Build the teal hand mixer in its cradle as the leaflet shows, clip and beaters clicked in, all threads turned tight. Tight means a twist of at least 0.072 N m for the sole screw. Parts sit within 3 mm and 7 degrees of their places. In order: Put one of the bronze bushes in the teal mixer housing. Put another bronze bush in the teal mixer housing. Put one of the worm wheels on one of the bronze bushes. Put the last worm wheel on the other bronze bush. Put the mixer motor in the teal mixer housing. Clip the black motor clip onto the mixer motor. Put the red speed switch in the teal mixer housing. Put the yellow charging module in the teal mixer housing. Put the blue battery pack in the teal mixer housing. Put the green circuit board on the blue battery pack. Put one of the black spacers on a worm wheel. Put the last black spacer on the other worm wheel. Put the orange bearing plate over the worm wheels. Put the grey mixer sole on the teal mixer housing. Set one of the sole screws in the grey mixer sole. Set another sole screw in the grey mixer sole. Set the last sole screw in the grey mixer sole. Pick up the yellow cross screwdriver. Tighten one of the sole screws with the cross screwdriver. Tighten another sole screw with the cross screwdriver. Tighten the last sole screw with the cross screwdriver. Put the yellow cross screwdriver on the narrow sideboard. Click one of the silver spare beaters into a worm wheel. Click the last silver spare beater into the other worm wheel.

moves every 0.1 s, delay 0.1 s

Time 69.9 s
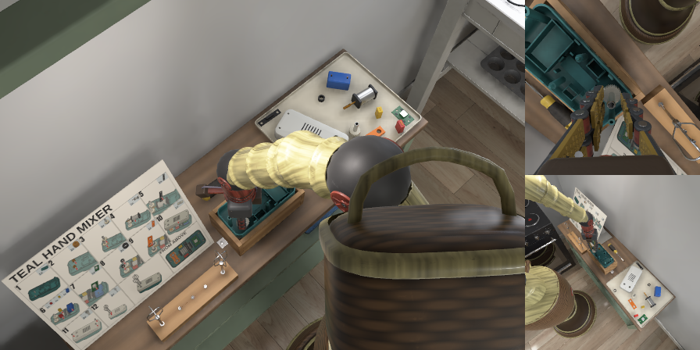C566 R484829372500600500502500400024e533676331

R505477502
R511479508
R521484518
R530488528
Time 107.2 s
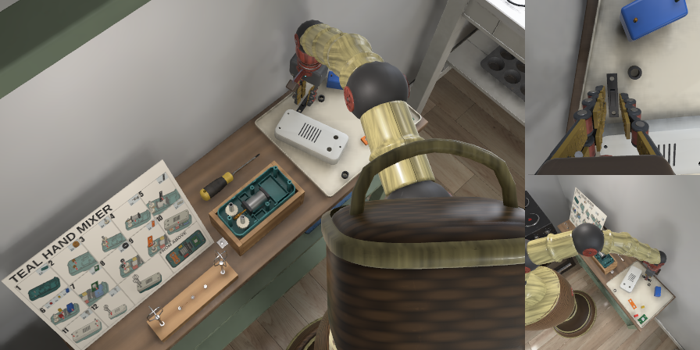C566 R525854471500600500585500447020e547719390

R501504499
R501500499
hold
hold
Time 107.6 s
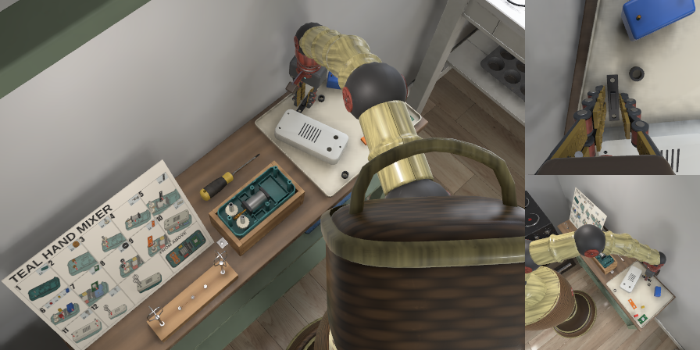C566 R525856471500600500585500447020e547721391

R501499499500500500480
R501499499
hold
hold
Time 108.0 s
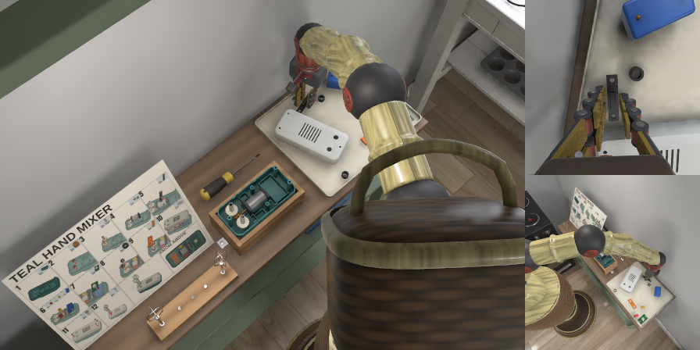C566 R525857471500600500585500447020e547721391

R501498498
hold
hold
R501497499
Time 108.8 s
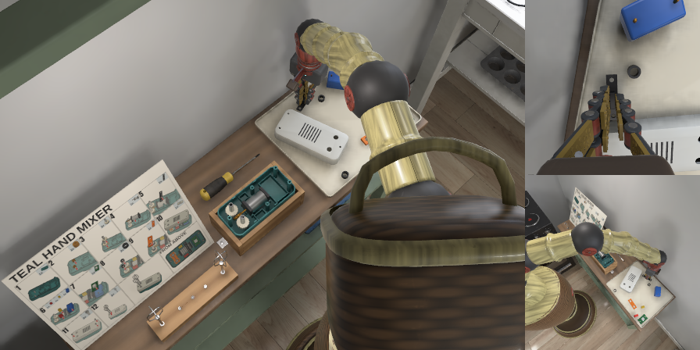C566 R525851470500600500586500448007e547718389

R490452473500485500500
R487456464499482500500
R483463457499479499500
R482469454499477499500
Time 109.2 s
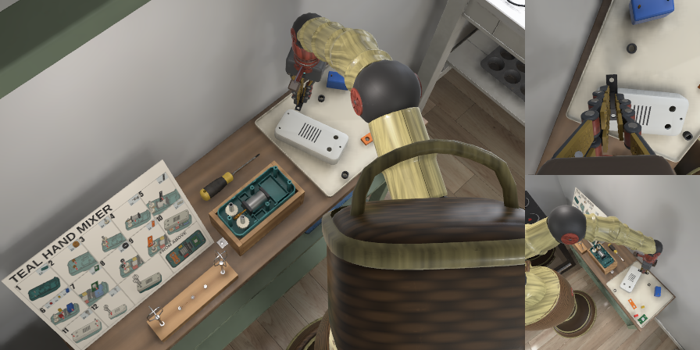C566 R521835461500600501594501465007e547702379

R481475450499476500500
R481478449499475500500
R480481448499474500500
R480485446498474499500
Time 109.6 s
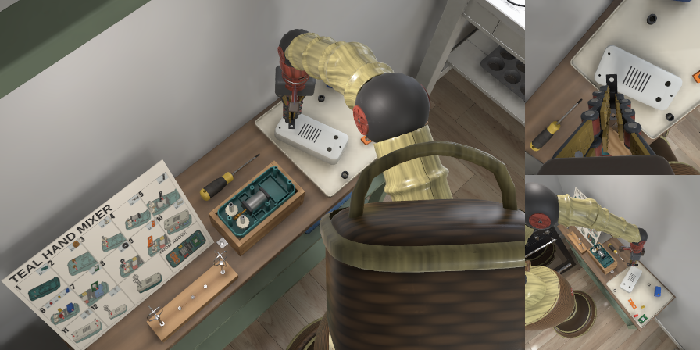C566 R513823439500600502600500503007e546689363

R480488446498474500500
R480490446499475500500
R480492445499476500500
R479494445499477500500
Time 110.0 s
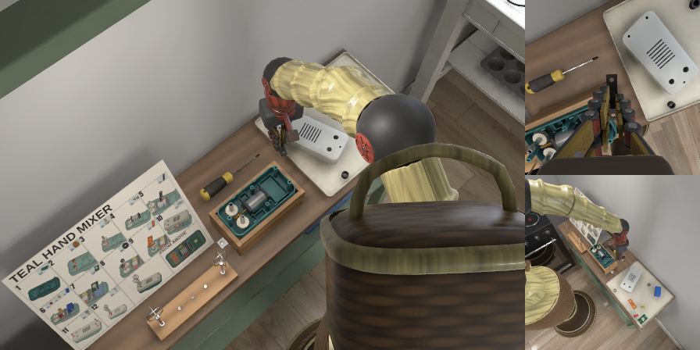C566 R506819420500600501594500534007e544680349

R479497445499479500500
R480500447499482500500
R483504455499487500500
R488508465498491500500
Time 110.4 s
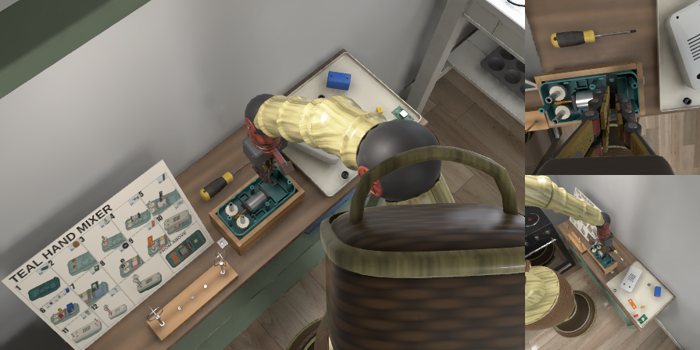C566 R497818397500600502580499560007e543675336

R494512480
R498513492499498501500
R501509498
R501503499
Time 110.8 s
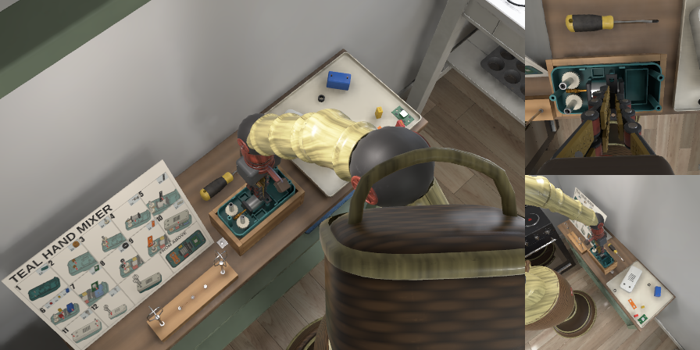C566 R494823388500600500575500566007e541676334

hold
hold
hold
hold
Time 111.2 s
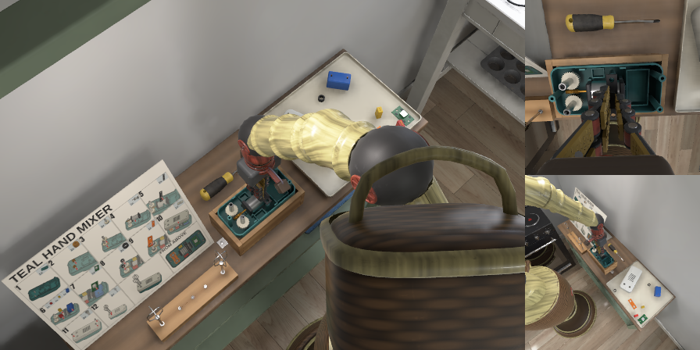C566 R494824388500600500575500566007e541676334

R501501500
R502503500500501500500
R502504499
R501504499
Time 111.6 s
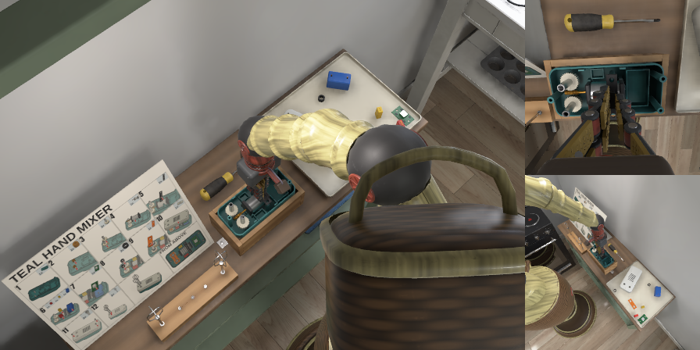C566 R494825388500600500575500566007e540677335

R501503499
R501503500
R501503500
R501504499
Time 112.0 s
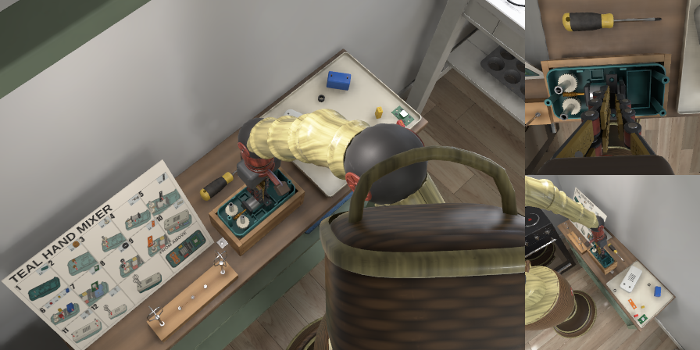C566 R494827388500600500575500566007e539678336

R501504499
R501503499
R501504499
R501506499
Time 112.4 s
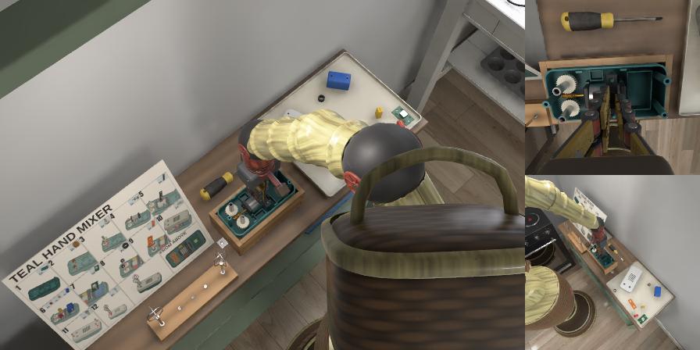C566 R494828388500600500575500566007e539678337

R502508499
R501510499
R501510499
R501499500
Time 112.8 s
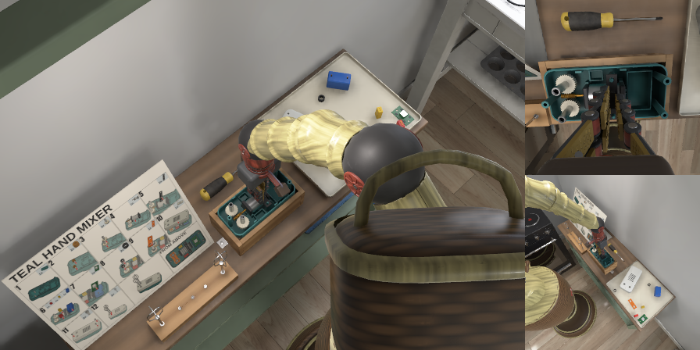C566 R494829388500600500575500566007e538679337

hold
R501499499
hold
hold
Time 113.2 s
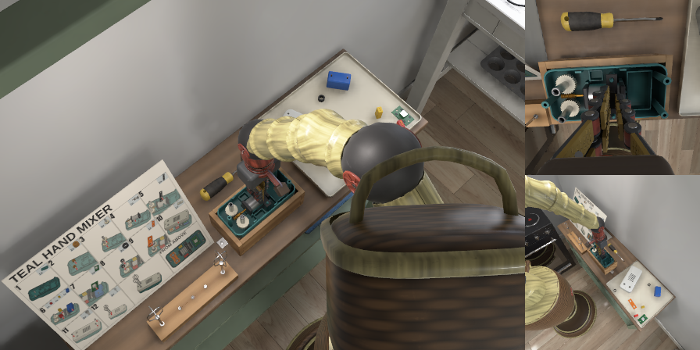C566 R494829388500600500575500566007e538679337

hold
R501497498
R502496498
hold
R501495499
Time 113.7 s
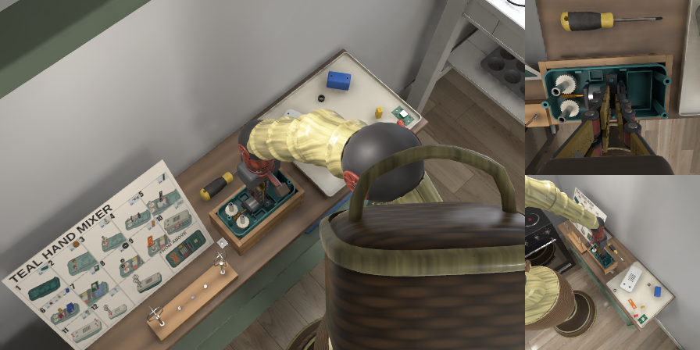C566 R494828388500600500575500566007e539678337

hold
hold
hold
R502498499
hold
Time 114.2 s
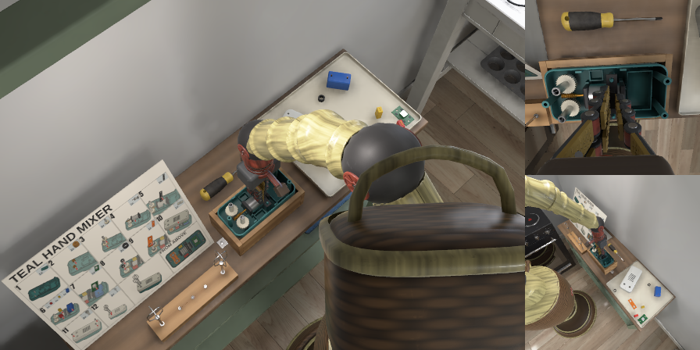C566 R494828388501600500575500566007e539678336

R502498499
hold
R501497499500500500520
hold
hold
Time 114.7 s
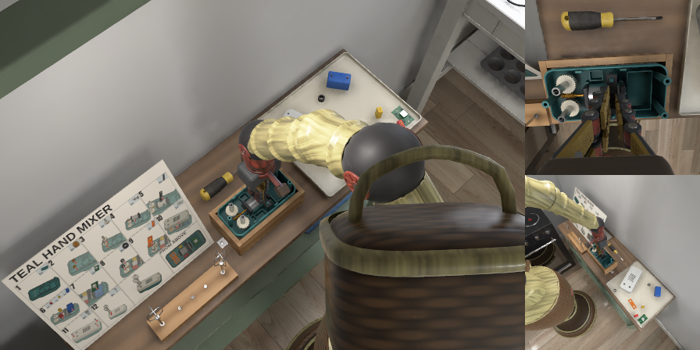C566 R494828388500600500575500566007e539678337

hold
R501498499
hold
hold
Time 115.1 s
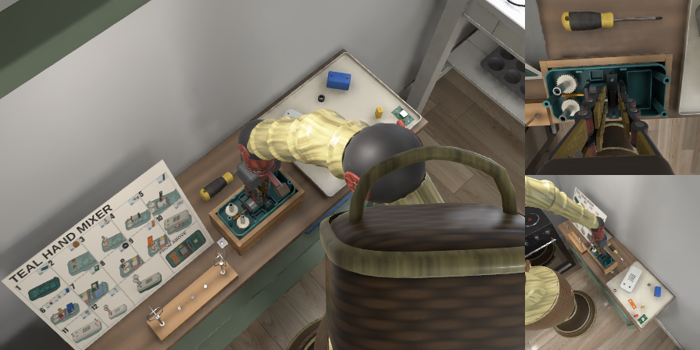C566 R494828388500600500575500566023e539678336

hold
hold
R502492499
R502482499
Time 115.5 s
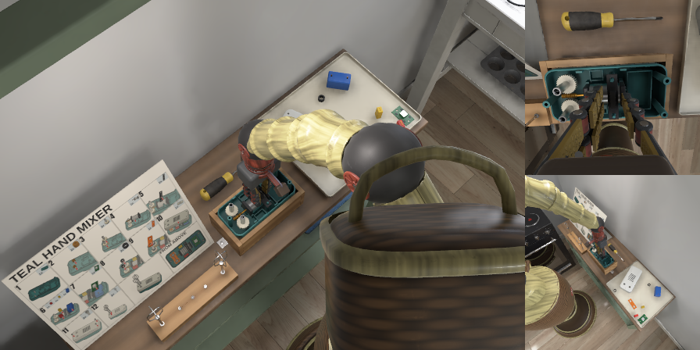C566 R494828388500600500575500566027e539678337

R507477503
R515479507
R528485515500502500500
R538488523500503500500
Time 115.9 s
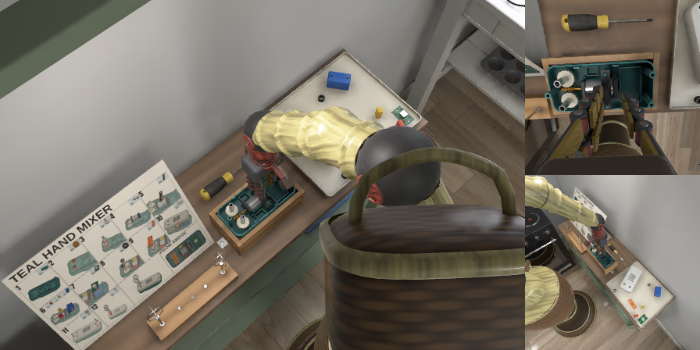C566 R498820390500600500576500566027e543675334

R547492527500504500500
R549495528500504500500
R550497529501505499500
R550498529501505499500
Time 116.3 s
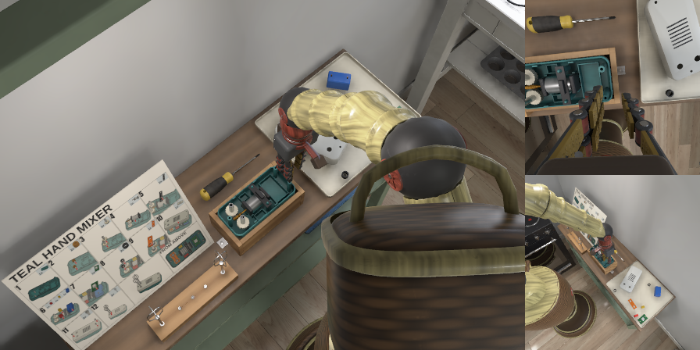C566 R516818401499600499579501561027e551673336

R550499529501505499500
R551500529500506499500
R551502529500506498500
R550503529501506498500
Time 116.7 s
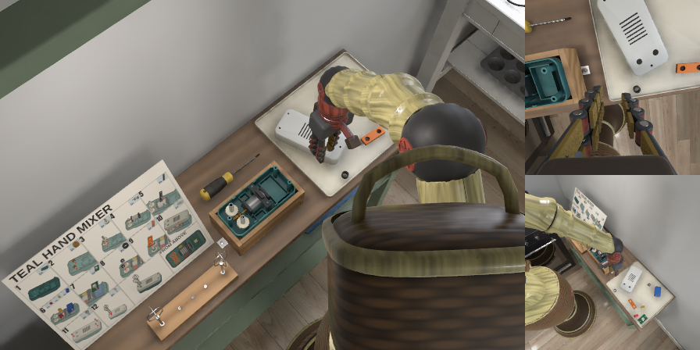C566 R535818414499600499584501554027e558674342

R550504528501506499500
R550504529501507499500
R550506528501506499500
R549508529501506499500
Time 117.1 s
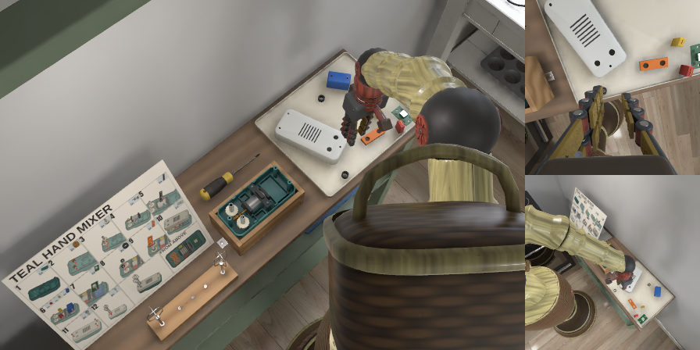C566 R555820426499600499588501547027e565677350

R549510528501506499500
R548512528501505499500
R547516527501505499500
R546519526501505499500
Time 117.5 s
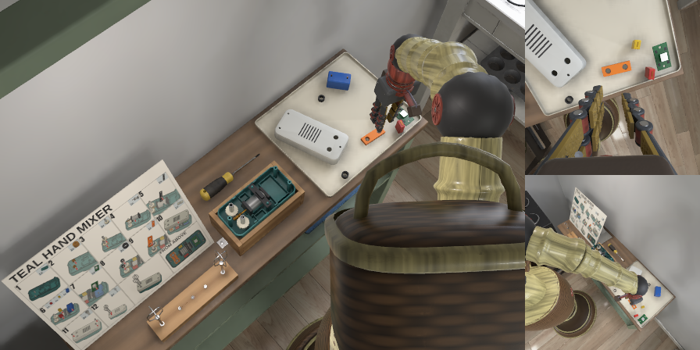C566 R575825439499600500592501540027e573683360

R540525523500504499500
R533530520501503499500
R521530512501502498500
R509524504
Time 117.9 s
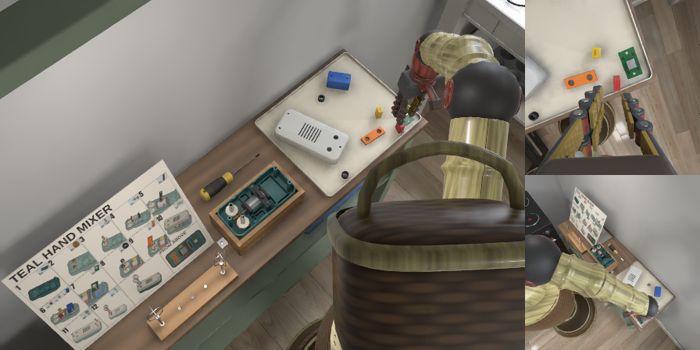C566 R590836449499600499594501534027e581693371

R500514500
hold
R499499499501500500500
hold
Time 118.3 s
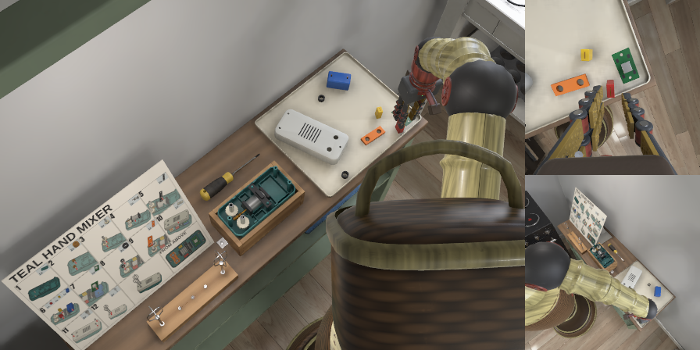C566 R591842449500600500594500534027e582697375

hold
hold
hold
hold
R498497499
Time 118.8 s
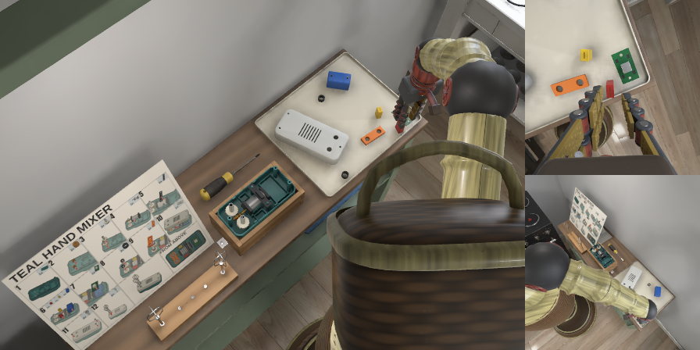C566 R591842449500600500594500534027e582697375

R497497499
hold
hold
hold
R499504499
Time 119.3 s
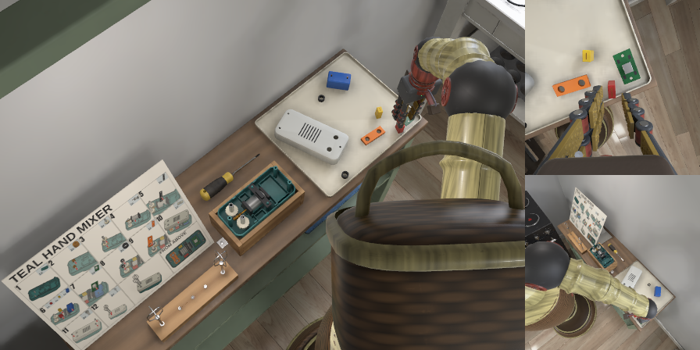C566 R591841449500600500594500534027e582697375

R498510499500499500500
R498515499
R498514500
R498512499
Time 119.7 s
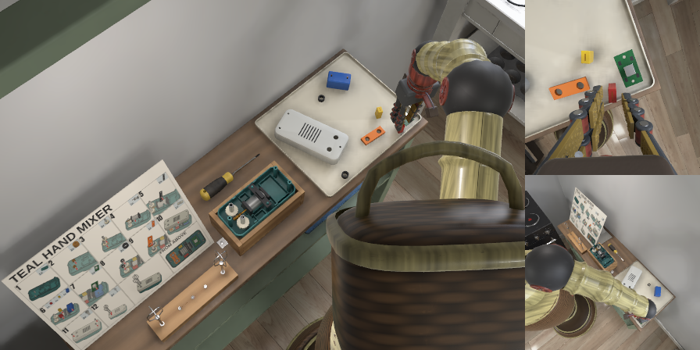C566 R590845449500600500594500535027e582700377

R498508499
R499504498
hold
hold
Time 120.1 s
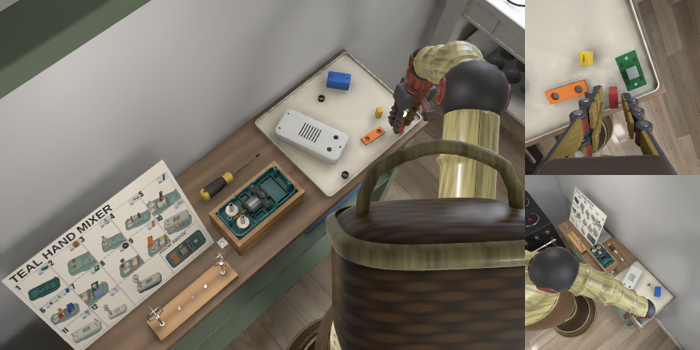C566 R590850449500600500594500535027e582702379

hold
hold
R500498499500500500482
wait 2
R500499499
